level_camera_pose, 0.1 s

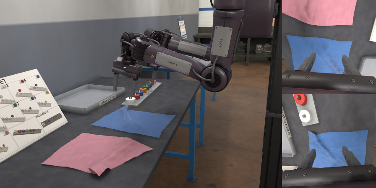R 8 303 1299, -19 98 9, 89 21 -41, 72. L -81 302 1105, -19 98 9, -89 -21 41, 72. Base. Camera 1280, -1 28 96, 100 3 0
R502576575481598509589521459072 L480576526481598509411479541072 B500500500

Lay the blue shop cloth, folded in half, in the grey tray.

R502577574481598509589521459072
